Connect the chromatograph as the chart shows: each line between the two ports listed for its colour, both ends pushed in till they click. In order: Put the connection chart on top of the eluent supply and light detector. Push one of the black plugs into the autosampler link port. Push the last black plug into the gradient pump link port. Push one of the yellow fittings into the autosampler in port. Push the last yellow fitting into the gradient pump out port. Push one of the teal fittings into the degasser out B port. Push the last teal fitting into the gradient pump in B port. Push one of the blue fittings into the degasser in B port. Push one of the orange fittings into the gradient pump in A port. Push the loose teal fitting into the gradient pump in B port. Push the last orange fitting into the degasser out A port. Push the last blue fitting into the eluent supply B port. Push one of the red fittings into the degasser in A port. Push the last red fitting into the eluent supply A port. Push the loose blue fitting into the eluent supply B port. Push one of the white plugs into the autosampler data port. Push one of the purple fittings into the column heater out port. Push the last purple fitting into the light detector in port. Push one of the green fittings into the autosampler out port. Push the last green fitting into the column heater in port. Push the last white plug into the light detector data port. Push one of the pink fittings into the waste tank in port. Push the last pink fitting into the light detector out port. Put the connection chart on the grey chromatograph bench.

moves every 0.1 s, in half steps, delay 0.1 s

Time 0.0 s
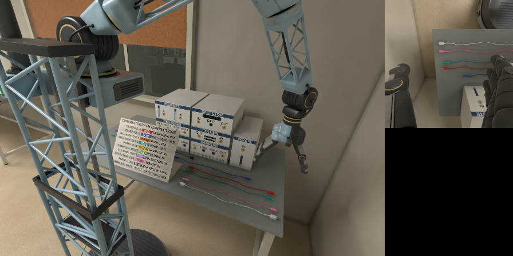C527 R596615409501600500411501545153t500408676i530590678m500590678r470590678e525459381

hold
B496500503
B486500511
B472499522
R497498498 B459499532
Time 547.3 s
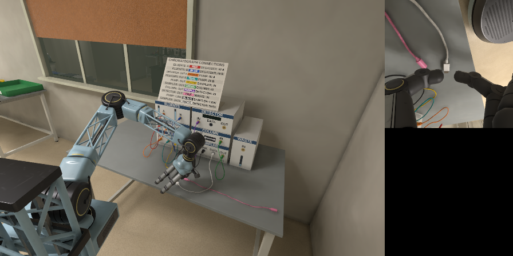C527 R489682452474595517425492434018t500478658i530625657m500520660r470624657e404590484

R495544504e502528511
R497546503e502532511
R497540500
R500528500
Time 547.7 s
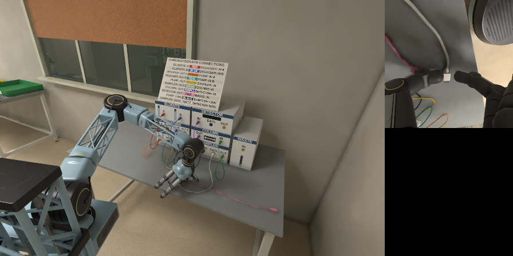C527 R488691452474595517426491434019t500478658i530625657m500520660r470624657e405595486

R500512500
hold
hold
R502506499498500501500t500502501m500497500
R503506497t500504501m500495500
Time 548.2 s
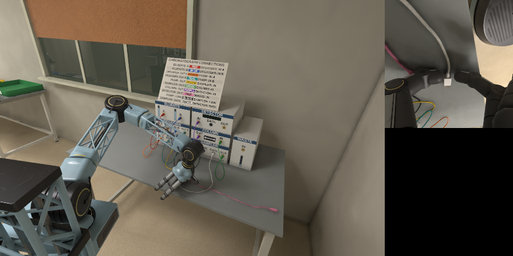C527 R488692452474595517426492434018t500479656i530625657m500520660r470624657e405595486

R503506497m500495500
Rm500495500
Rt500502502m500495500
R499502498t500498502m500498500
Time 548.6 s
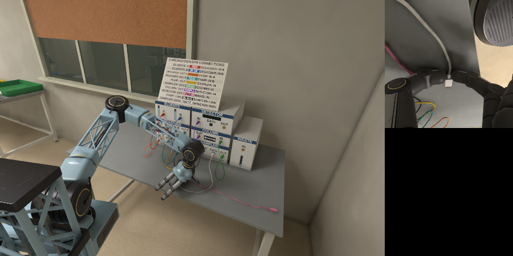C527 R489692452474595517426492433008t500483656i530625657m500514660r470624657e406596486

R499496498t500502499i500497503m500491495r500497502
R500490500t500508495i500493506m500482488r500493506
R500482500t500512493i500493506m500480486r500492506
R500478500t500509494i500492506m500485491r500492506e496492498
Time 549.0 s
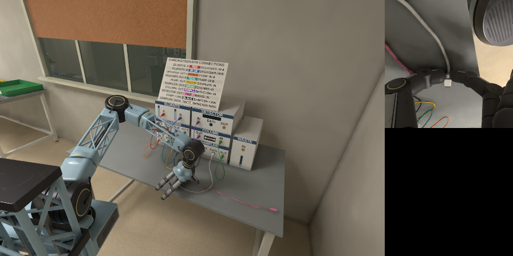C527 R489691452474595517426491434008t500482658i530620661m500512660r470620661e405594485

R500474500t500508495i500492506m500489494r500492506e492492499
R500470500i500492506r500492505
R500464500i500492505r500492505
R500462500i500492505r500492505
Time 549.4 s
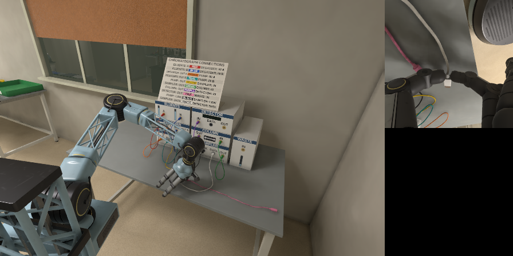C527 R489685452474595517426491434008t500482658i530611668m500512660r470610668e404591484

R500476500i500493504r500492505
R500492500i500492504r500492505
R500500500m500489495r500491504
Rt500509495i500494503r500494503
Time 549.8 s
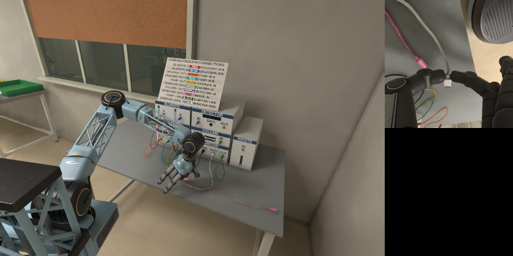C527 R489681452474595517426491434008t500482658i530601673m500512660r470600674e403589483

R500502500i500494503r500496502
R500514500498500501500e501516507
R500528500
R500536500497500503500
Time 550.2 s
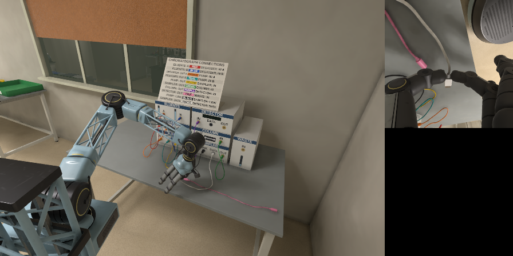C527 R489683452473595516426490434007t500483657i530595676m500513661r470595676e404591484

R500536500
R500530500498500501500
R500522500498500501500e508520506
R502512499
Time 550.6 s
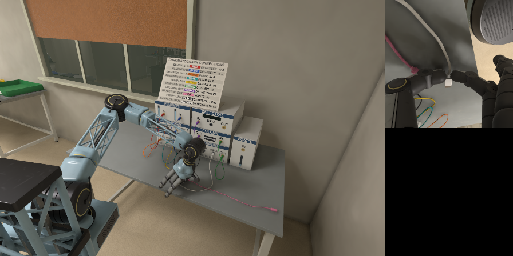C527 R489690452472595515426488434007t500483657i530595677m500513661r470595676e406595486

hold
hold
hold
Rt500505497m500490495
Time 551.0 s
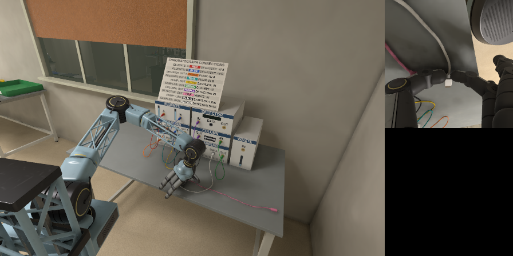C527 R489691452471595515426488434007t500483657i530595677m500513661r470595676e406596486

Rt500502499m500497498
Rt500499500m500501500
hold
Rt500498500m500501500
Rt500497500i500507497m500504499r500507497
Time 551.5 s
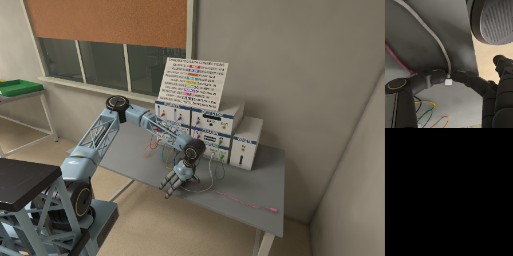C527 R489691452471595515426488434008t500483657i530595677m500514662r470595676e406596486

Rt500494500i500517491m500506499r500517491
Rt500496500i500522486r500518489
Rt500498501i500519487r500515490
Ri500513490r500513490
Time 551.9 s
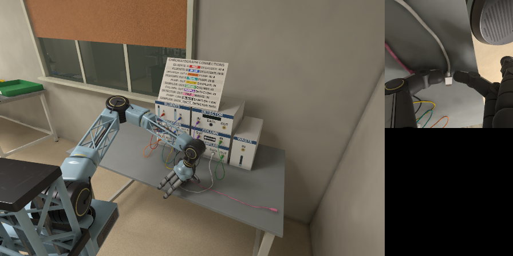C527 R489691452471595515426488434018t500478657i530613666m500519661r470611668e406596486

Ri500508494r500511492
R500500500502500499500i500503497r500507494
R502500499i500503497
R502498499502500499500r500502498
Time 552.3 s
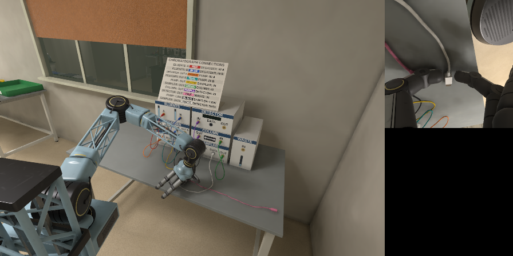C527 R489691452472595515426489434019t500478658i530623659m500520661r470622659e406596486

R500500500r500504496
R500504500502500499500
R500510500503500497500
R500510500r500505496
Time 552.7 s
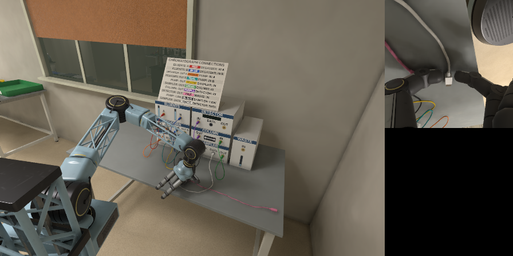C527 R489692452473595516426490434019t500478658i530625657m500520661r470622660e406595486

R499506498
R499506498r500503497
hold
Rr500499501
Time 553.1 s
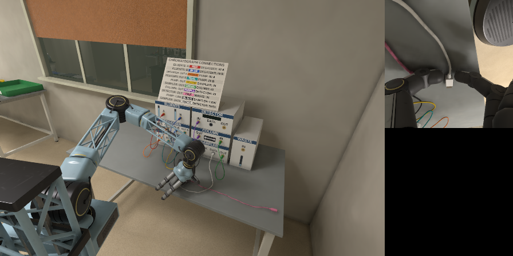C527 R489692452474595517426492433018t500479657i530625657m500520661r470625657e406595486

hold
Rt500500501m500498499
R496506498t500504501m500494500
hold
Rm500495500
Rt500502501m500494499
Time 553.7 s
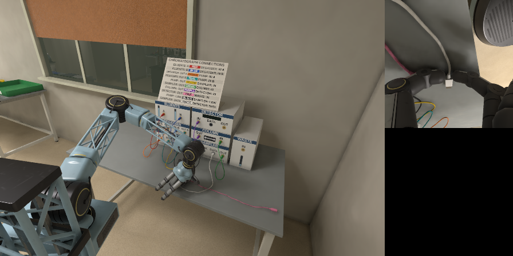C527 R489692452474595517426492433009t500482657i530625657m500515660r470624657e406595486

Rt500502501m500494499
Rt500502501m500495500
Rt500503501m500495500
Rt500503501m500495500
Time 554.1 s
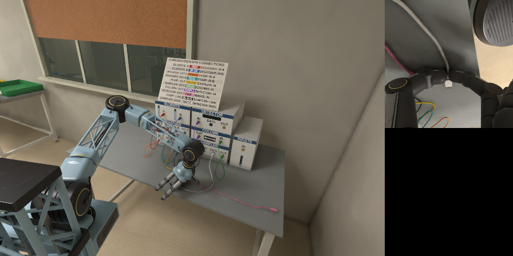C527 R489692452474595517426491433000t500485657i530625657m500508660r470624657e406595486

Rt500498501m500499500
Rt500505498i500497503m500490494r500497502
Rt500511494i500493506m500481487r500494505
Rt500515491i500493506m500475481r500493506
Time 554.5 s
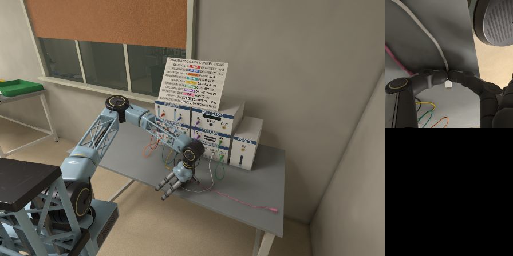C527 R489692452474595517426491433000t500486656i530622659m500507660r470621660e406595486

Ri500492506r500492506
R499502498t500515492i500492506m500475482r500492506
R499496498i500492506r500492506
R499488498i500492505r500492505
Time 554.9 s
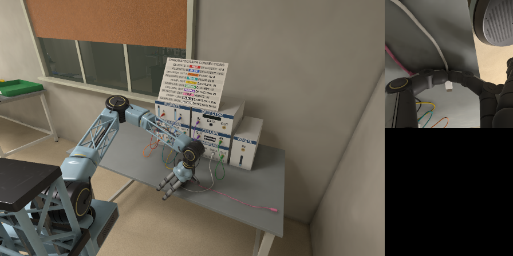C527 R489692452474595517426491434000t500486657i530612667m500507660r470612667e406595486

R500480500t500514492i500492505m500477484r500492505
R500476500t500510494i500492505m500482488r500492505e493492498
R500474500t500507497i500492505m500487492r500492505
R500472500t500505498i500495503m500490495r500494503
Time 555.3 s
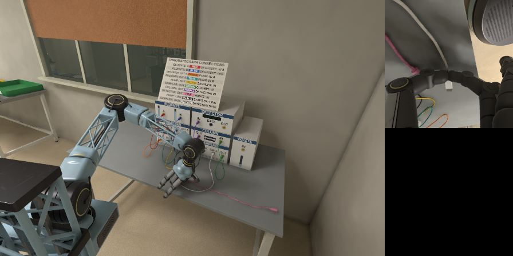C527 R489688452474595517426491434000t500486657i530602673m500507661r470602673e405593485

R500464500t500503499i500501499m500494497r500500499
R500464500i500505496m500493496r500505496
R500476500i500508495r500509495e495492497
R500490500i500508495r500509495
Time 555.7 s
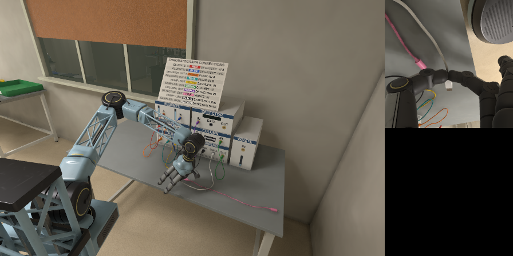C527 R489681452474595517426491434000t500486658i530605671m500507661r470604671e403589483

hold
Ri500504497r500504497
Ri500507495r500507495
Ri500514489r500514489
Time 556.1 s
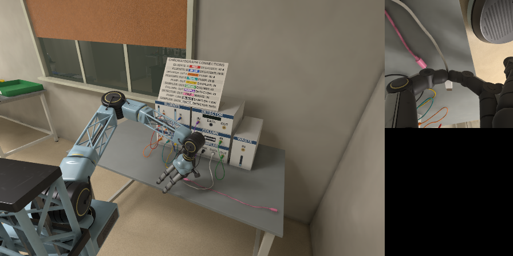C527 R489681452473595517426491434000t500486658i530612667m500507661r470612667e403589484

hold
Ri500509493r500509493
Ri500505496r500505496
hold
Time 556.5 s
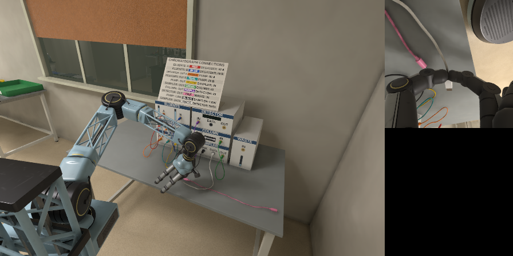C527 R489681452473595517426491434000t500486658i530626656m500507661r470626656e403589484

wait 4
R510482499500492500500
R517464498500480500500
R521456497500462497500e512478489
R521458497500448497500e511478491
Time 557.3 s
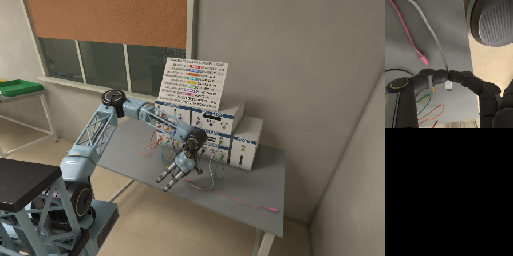C527 R492675451472595513436491423000t500486658i530626656m500507661r470626656e405586482

R523458499500436500500e511474488
R521458497500430500500e507472486
R520462498500428500500e499474487
R517462501500428497500e494472487
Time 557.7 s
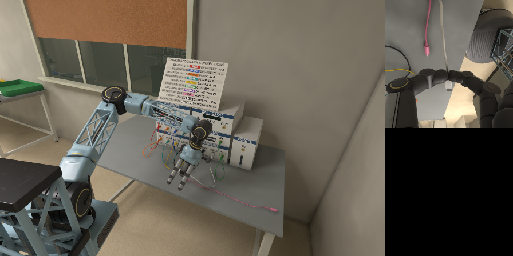C527 R496666451470595498481492402000t500486658i530626656m500507661r470626656e407580479

R518466500500428497500e488470486
R517466501502428499500e484468485
R515468502500428500500e483468483
R515468502500428500500e480468483
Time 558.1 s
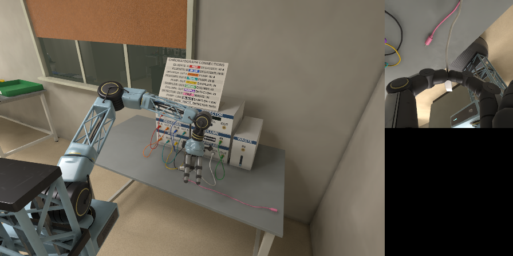C527 R500659450476596484534493406000t500486658i530626656m500507661r470626656e404573476

R514470504500428500500e476466481
R515470505502428499500e473462478
R514472507502430499500e470460475
R514472507502430499500e471458473
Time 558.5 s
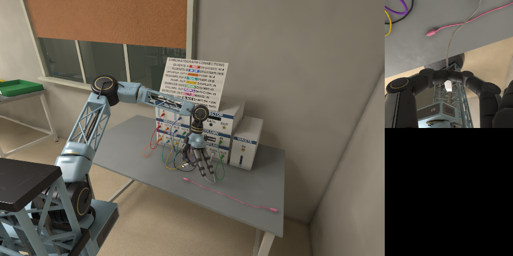C527 R504653451487596475577494436000t500486658i530626656m500507661r470626656e399565471

R512472508500428500500e469456468
R512472508500428500500e471452464
R512472508502428499500e473450460
R514474509502428499500
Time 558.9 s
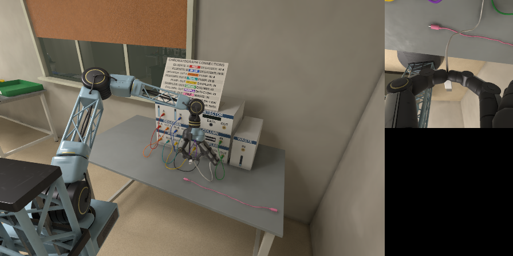C527 R507647453501596473599494485000t500486658i530626656m500507661r470626656e393555463

R512474511500428500500
R512474511500428500500
R512474511500428500500e488444441
R511476512501428502500e494444439
